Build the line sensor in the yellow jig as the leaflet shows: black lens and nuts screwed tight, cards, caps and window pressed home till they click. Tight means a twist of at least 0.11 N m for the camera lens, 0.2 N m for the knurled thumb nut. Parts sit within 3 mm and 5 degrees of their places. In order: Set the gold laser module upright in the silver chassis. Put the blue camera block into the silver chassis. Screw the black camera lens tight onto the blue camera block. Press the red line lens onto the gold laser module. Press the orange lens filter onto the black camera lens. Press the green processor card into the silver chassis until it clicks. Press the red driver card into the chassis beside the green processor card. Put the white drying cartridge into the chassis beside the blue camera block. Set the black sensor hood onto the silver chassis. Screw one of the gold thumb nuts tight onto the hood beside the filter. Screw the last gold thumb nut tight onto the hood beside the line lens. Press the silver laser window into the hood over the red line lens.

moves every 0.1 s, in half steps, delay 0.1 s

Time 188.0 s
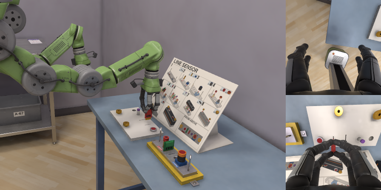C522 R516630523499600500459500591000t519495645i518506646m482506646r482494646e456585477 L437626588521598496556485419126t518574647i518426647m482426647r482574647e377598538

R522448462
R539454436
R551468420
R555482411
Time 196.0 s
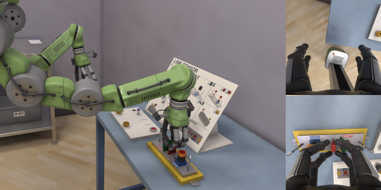C522 R536636464499600501457498590014t519483645i518513647m482513648r482488646e463588448 L437626587521598496556485419126t518574647i518426647m482426647r482574647e377598538

Ri500499501m500498500r500500501
hold
hold
Rt500501500i500497499m500497499
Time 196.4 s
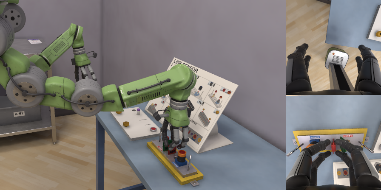C522 R536636464499600501457498590010t519486646i518512648m482512648r482485647e463588448 L437626587521598496556485419126t518574647i518426647m482426647r482574647e377598538

Ri500496497m500495498
Ri500496497m500494497
R497498499
R497480499i500501500m500499500
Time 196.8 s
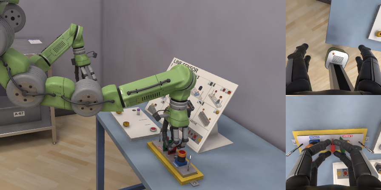C522 R536636464498600501457498590004t519487646i518507645m482507646r482486647e463588448 L437626588521598496556485419126t518574647i518426647m482426647r482574647e377598538

R497464499i500503501m500503501
R497472499i500503502m500504502
R497488499t500499500
Rt500499501
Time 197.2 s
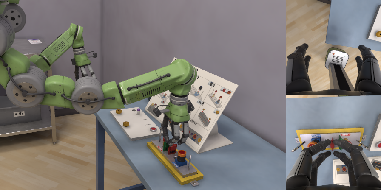C522 R536631464499600501457498590006t519487646i518508646m482508646r482486647e463586448 L437626588521598496556485419126t518574647i518426647m482426647r482574647e377598538

hold
hold
R497498499
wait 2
Ri500503500m500503500
hold
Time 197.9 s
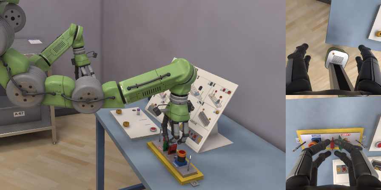C522 R536631464499600501457498590008t519486647i518510647m482510647r482486647e463585448 L437626588521598496556485419126t518574647i518426647m482426647r482574647e377598538

Rt500495500i500508500m500508500r500495500
Rt500489500i500512500m500512500r500489500
Rt500485500i500516500m500516500r500484500
Rt500484500i500518500m500518500r500482500
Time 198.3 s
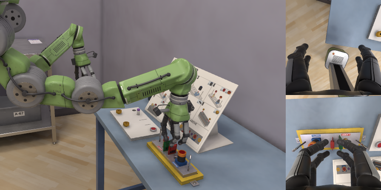C522 R536631464498600501457498590026t519478647i518519647m482519647r482479647e463585448 L437626588521598496556485419126t518574647i518426647m482426647r482574647e377598538

Rt500483500i500518500m500518500r500482500
Rt500483500i500518500m500518500r500482500
Rt500482500i500518500m500518500r500482500
Rt500484499i500519499m500519499r500481499
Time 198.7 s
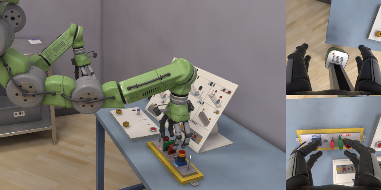C522 R536631464499600501457498590069t519456647i518541647m482541647r482457647e463585448 L437626588521598496556485419126t518574647i518426647m482426647r482574647e377598538

Rt500483499i500519499m500519499r500482499
Rt500483500i500516500m500517500r500485500
Rt500484500i500518500m500514500r500481499
Ri500512500m500512499r500488499
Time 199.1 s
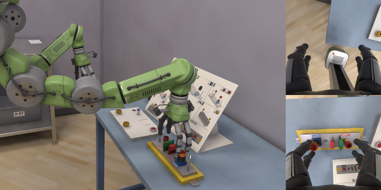C522 R536631464499600501457498590115t519433647i518564647m482564647r482435647e463585448 L437626588521598496556485419126t518574647i518426647m482426647r482574647e377598538

Ri500507500r500494500
Rm500504500
Rt500499500
R497496499t500505500i500497500m500496500r500504500
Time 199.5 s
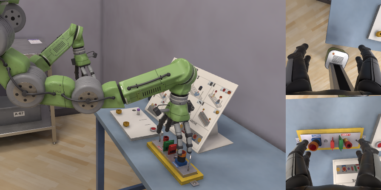C522 R536631464499600501457498590126t519426646i518574647m482574646r482425646e463585448 L437626588521598496556485419126t518574647i518426647m482426647r482574647e377598538

R497478502500498500500t500513500i500491500m500490500r500509500
R493462511502498499500i500489500m500488500r500512500
R484456540502496496500t500509500i500489500m500489500r500511500
R475462568502492496500t500506500i500489500m500489500r500511500
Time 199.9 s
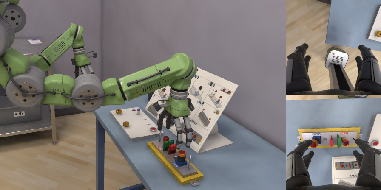C522 R535626466499600502457498590109t519439647i518564647m482563647r482437647e463584449 L437626587521598496556485419126t518574647i518426647m482426647r482574647e377598538

R469476587504492495500i500489500m500489500r500511500
R467492598504492495500t500504500i500489500m500489500r500511500
R464504602503492494500t500506500i500489500m500489500r500511500
R464506602505492493500t500507500i500489500m500488500r500511500
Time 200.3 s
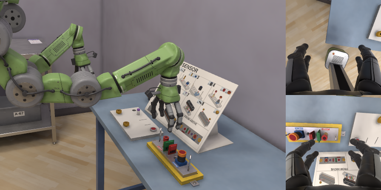C522 R529622486503600504451498587090t519445647i518550647m482549647r482450647e459584456 L437626588521598496556485419126t518574647i518426647m482426647r482574647e377598538

R464508602506492494500t500508500i500489500m500488500r500511500
R464506602505490493500t500508500i500489500m500488500r500512500
R464506602505490493500t500509500i500488500m500488500r500512500
R464506602505490493500t500509500i500488500m500489500r500512500
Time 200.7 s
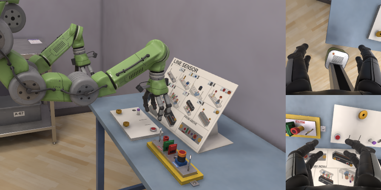C522 R521624511509599508444498583063t519457647i518535647m482533647r482465647e453588468 L437626588521598496556485419126t518574647i518426647m482426647r482574647e377598538

R463506600505492493500t500510500i500494500m500495500r500505500
R465504599505492493500t500512500i500495500m500496500r500505500
R466506596506492494500t500508500i500498500m500499500r500502500
R467506591504494495500t500506498i500487497m500489497r500512497
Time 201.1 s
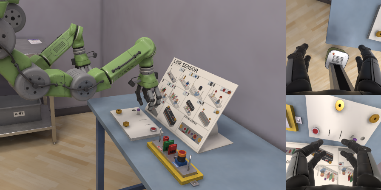C522 R514626531512599510440499580044t519469647i518528647m482527647r482472647e451588476 L437626588521598496556485419126t518574647i518426647m482426647r482574647e377598538

R469510587503496494500t500502500i500498500m500499500r500501500
R473514578503496494500t500505500i500495499m500495499r500505499
R482520549504496495500t500502501i500505501m500504501r500496501
R492522518
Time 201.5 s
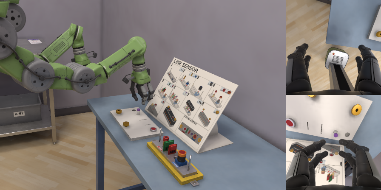C522 R508629549515598512437500578032t519474646i518522646m482522646r482478646e448585485 L437626588521598496556485419126t518574647i518426647m482426647r482574647e377598538

R499516498
hold
hold
hold
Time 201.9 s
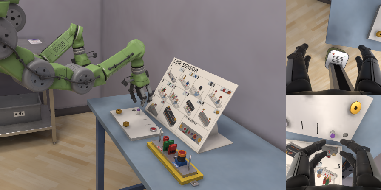C522 R508632550516598513437500577036t519474647i518526647m482525646r482474647e447586486 L437626588521598496556485419126t518574647i518426647m482426647r482574647e377598538

hold
hold
hold
R499500494
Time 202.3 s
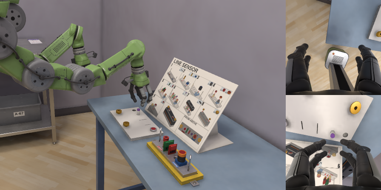C522 R508632550516598513437500577036t519474647i518526647m482525646r482474647e447587486 L437626588521598496556485419126t518574647i518426647m482426647r482574647e377598538

hold
hold
hold
R498518497
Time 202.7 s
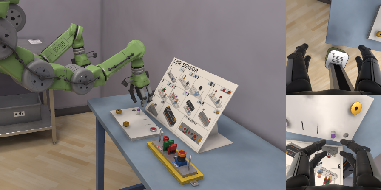C522 R508632550516598513437500577036t519474647i518526647m482525646r482474647e447587486 L437626588521598496556485419126t518574647i518426647m482426647r482574647e377598538

R500538496
R500542496
R501532497
R498518497
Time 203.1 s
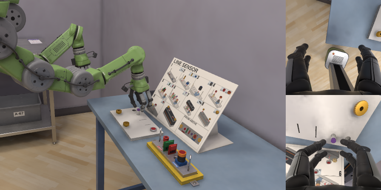C522 R508639549516598513437500577036t519474647i518526647m482525646r482474647e446589485 L437626588521598496556485419126t518574647i518426647m482426647r482574647e377598538

hold
hold
hold
hold
Rt500506500i500495500m500495500r500505500
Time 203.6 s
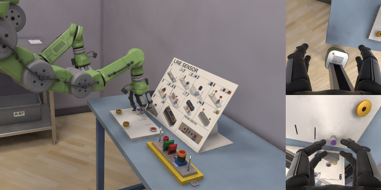C522 R508641549516598513437500577036t519474647i518526647m482525646r482474647e446590485 L437626588521598496556485419126t518574647i518426647m482426647r482574647e377598538

hold
Rt500506500i500495500m500495500r500505500
Rt500506500i500495500m500495500r500505500
Rt500506500i500495500m500495500r500505500
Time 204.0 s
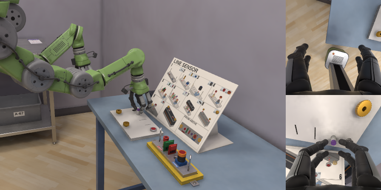C522 R508641549516598513437500577025t519481647i518521647m482521646r482479647e446590485 L437626588521598496556485419126t518574647i518426647m482426647r482574647e377598538

Rt500506500i500494500m500495500r500505500
Rt500506500i500494500m500495500r500505500
Rt500506500i500494500m500495500r500505500
Rt500501500i500499500m500495500r500505500
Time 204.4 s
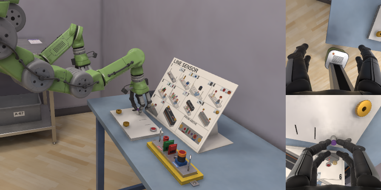C522 R508641549516598513437500577012t519488647i518515647m482515647r482485647e446590485 L437626588521598496556485419126t518574647i518426647m482426647r482574647e377598538

Rm500495500r500505500
R499500498m500495500r500505500
Rm500495500r500505500
Rm500495500r500505500
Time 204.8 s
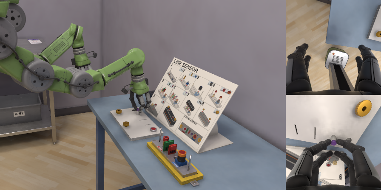C522 R508641550516598513437500577012t519488647i518516647m482509647r482491647e446590485 L437626588521598496556485419126t518574647i518426647m482426647r482574647e377598538

Rt500507497i500491497m500494497r500507497
Rt500514494i500480491m500484491r500516491
Rt500515493i500478490m500482489r500518489
R498488497t500515493i500478490m500482490r500518490
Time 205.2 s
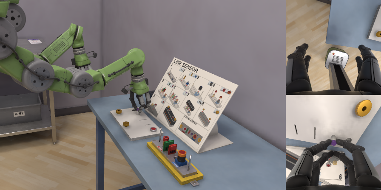C522 R508641550516598513437500577009t519489647i518514647m482506646r482495646e446590485 L437626588521598496556485419126t518574647i518426647m482426647r482574647e377598538

R498472497t500515493i500477490m500482490r500518490
R499462498t500516493i500477489m500481490r500519490
R499460498t500516492i500476489r500520489
R498468497t500517492m500480489
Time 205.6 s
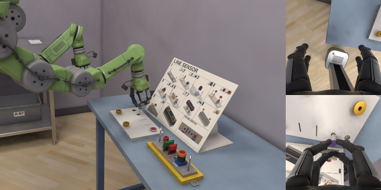C522 R508635550516598513437500577008t519490647i518514646m482505645r482495645e446588485 L437626588521598496556485419126t518574647i518426647m482426647r482574647e377598538

Ri500475488r500521488
Ri500474487m500479488
R499498498t500518491m500478487r500522487
Ri500473487r500523487
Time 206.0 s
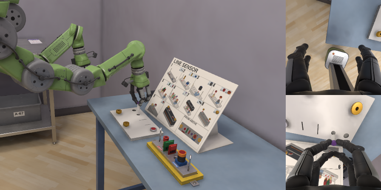C522 R508632549516598513437500577008t519490646i518514646m482505645r482495645e447587485 L437626588521598496556485419126t518574647i518426647m482426647r482574647e377598538

Rt499519490i500472486m500477486r500523486
R498498497r500524486
Rt500520490i500471485m500476486r500524485
Rr500525485
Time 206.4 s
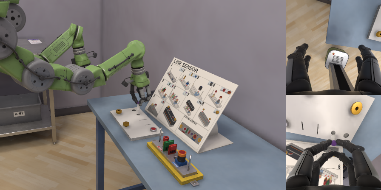C522 R508632550516598513437500577008t518490646i518514646m482505645r482495645e447587486 L437626588521598496556485419126t518574647i518426647m482426647r482574647e377598538

Rm500506500r500494500
hold
Rm500507500r500493500
Rm500509501r500492501
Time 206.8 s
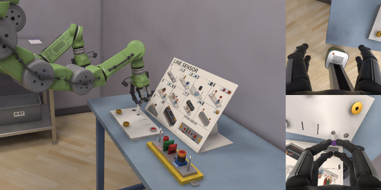C522 R508632550516598513437500577008t519490646i518514646m482509645r482491645e447587486 L437626588521598496556485419126t518574647i518426647m482426647r482574647e377598538

Rm500509501r500491501
Rm500509501r500491501
Rm500510501r500491501
hold
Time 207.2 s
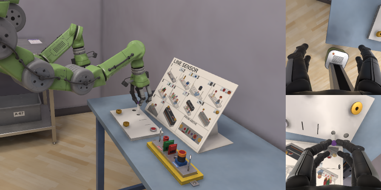C522 R508632550516598513437500577008t519490646i518514646m482520646r482481646e447587486 L437626588521598496556485419126t518574647i518426647m482426647r482574647e377598538

hold
hold
hold
R500484493500504500500
R504468484499510503500
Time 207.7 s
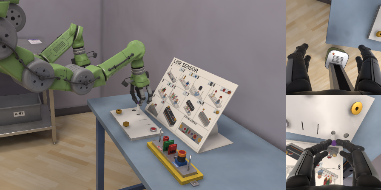C522 R508632550516598513437500577008t519490646i518514646m482525647r482476647e447587486 L437626588521598496556485419126t518574647i518426647m482426647r482574647e377598538

R513460458500520504500
R520462431500530504500
R526470413499534505500
R529478407499534505500
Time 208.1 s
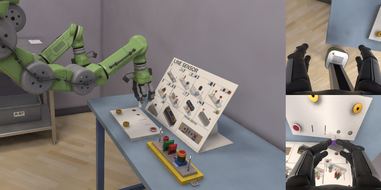C522 R511625541515598511448498586008t519490646i518514646m482525647r482476647e449587482 L437626588521598496556485419126t518574647i518426647m482426647r482574647e377598538

R530484404499538505500
R532486403496544505500
R531486401496548505500
R531486401498550504500
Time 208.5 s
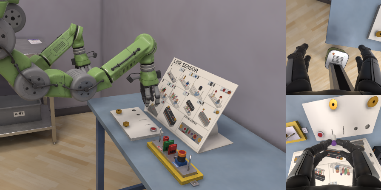C522 R518621521514599506475498597008t519490646i518514646m482525647r482476647e452588474 L437626588521598496556485419126t518574647i518426647m482426647r482574647e377598538

R532486400498550504500
R531484399497550502500
R531486401497550502500
R532486400497552502500
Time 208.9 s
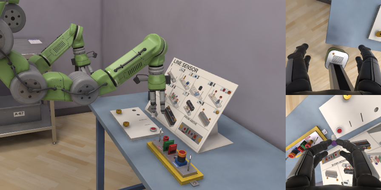C522 R525618500513599500512499599008t519490646i518514646m482525647r482476647e455588466 L437626588521598496556485419126t518574647i518426647m482426647r482574647e377598538

R532486400496552500500
R531486401495550499500
R531486401496550498500
R530490404496550498500
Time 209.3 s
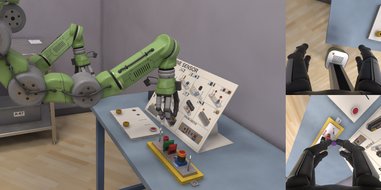C522 R532616479511599492548501588008t519490646i518514646m482525647r482476647e459585458 L437626588521598496556485419126t518574647i518426647m482426647r482574647e377598538

R529508407495552496500
R527530415494554494500
R518558439494550494500
R509576464496542493500
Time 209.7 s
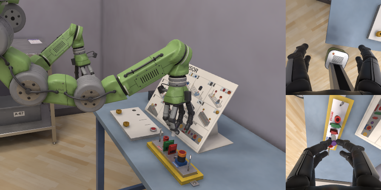C522 R539618459509598485578502562008t519490646i518514646m482525647r482476647e464586451 L437626588521598496556485419126t518574647i518426647m482426647r482574647e377598538

R502574483497528495500
R500556496498512497500
R497530502
R497508502501500497500
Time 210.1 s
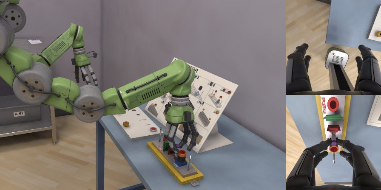C522 R541633453508598481590501543008t519490646i518514646m482525647r482476647e463594449 L437626588521598496556485419126t518574647i518426647m482426647r482574647e377598538

hold
hold
hold
hold
hold
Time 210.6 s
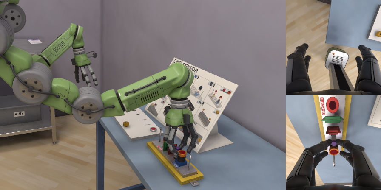C522 R541634454509598481590500543008t519490646i518514646m482525647r482476647e463595449 L437626588521598496556485419126t518574647i518426647m482426647r482574647e377598538

R497498502
hold
hold
hold
R496502500
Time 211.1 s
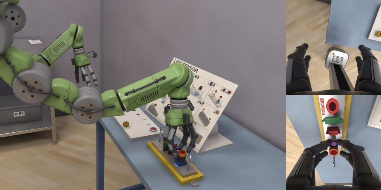C522 R541634454509598481590500543008t519490646i518514646m482525647r482476647e463595449 L437626588521598496556485419126t518574647i518426647m482426647r482574647e377598538

R494506501
R496512500
R497514499
R497514499
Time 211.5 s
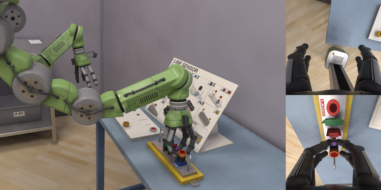C522 R540636455509598481590500543008t519490646i518514646m482525647r482476647e462596449 L437626588521598496556485419126t518574647i518426647m482426647r482574647e377598538

R497514499
R497508499
hold
R497502499
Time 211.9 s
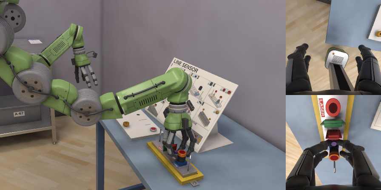C522 R540639455509598481590500543008t519490646i518514646m482525647r482476647e462597449 L437626588521598496556485419126t518574647i518426647m482426647r482574647e377598538

hold
hold
Rt500515493i500477490m500504500r500495500
Rt500505498i500492497m500501500r500498500
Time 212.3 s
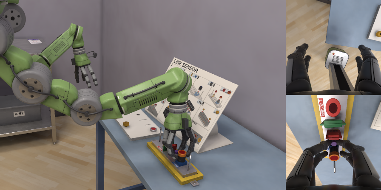C522 R540639455509598481590500543008t519490646i518514646m482525647r482476647e462597449 L437626588521598496556485419126t518574647i518426647m482426647r482574647e377598538

Rt500499500i500501500r500501500
Rt500499500i500501500r500501500
Rt500498500i500501500m500501500r500499500
Rt500498500i500502500m500502500r500497500
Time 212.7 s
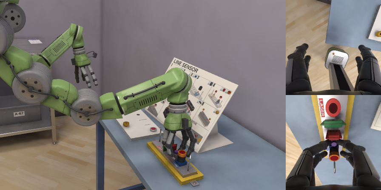C522 R540639455509598481590500543012t519488647i518516647m482527647r482475647e462597449 L437626588521598496556485419126t518574647i518426647m482426647r482574647e377598538

Rt500493500i500507500m500506500r500494500
Rt500485500i500512500m500510500r500491500
Rm500507500r500494500
Rm500503500r500498500
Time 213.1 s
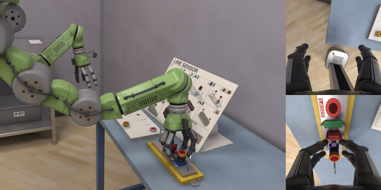C522 R540639455509598481590500543032t519477647i518524647m482534647r482468647e461597449 L437626588521598496556485419126t518574647i518426647m482426647r482574647e377598538

R499496498m500498500r500502500
R499482498m500496500r500503500
R497470499m500495500r500504500
R497476499m500495500r500504500
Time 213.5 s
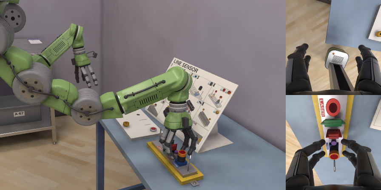C522 R540637454509598481590500543040t519472647i518528647m482533647r482469647e462596449 L437626588521598496556485419126t518574647i518426647m482426647r482574647e377598538

R497488499m500496500
hold
hold
hold
R496482505500498500500t500495500i500505500m500505500r500495500
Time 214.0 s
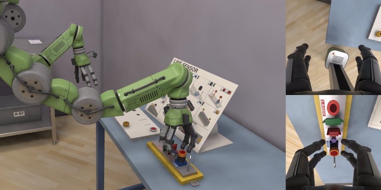C522 R540635455509598481590500543040t519472647i518528647m482529647r482472647e462595449 L437626588521598496556485419126t518574647i518426647m482426647r482574647e377598538

R487462514500494500500t500489500i500511500m500511500r500489500
R471448538500488500500t500485500i500516500m500515500r500484500
R455446563501482502500t500487500i500513500m500513500r500486500
R447452579501482502500
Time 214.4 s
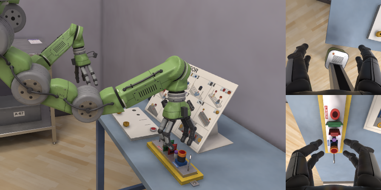C522 R538628458510598482588499547060t519462647i518538647m482538647r482462647e461594451 L437626587521598496556485419126t518574647i518426647m482426647r482574647e377598538

R442458584501480502500
R442462587498478501500
R440464588498478501500
R441466585501480502500
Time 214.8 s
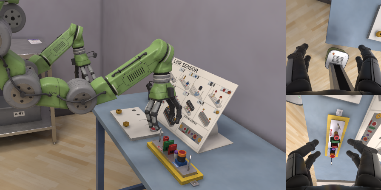C522 R526619476513598484580499560075t519454647i518545647m482545647r482454647e454590458 L437626588521598496556485419126t518574647i518426647m482426647r482574647e377598538

R443466581501482502500
R445468580501482502500
R447474577501484502500
R462486554500488500500
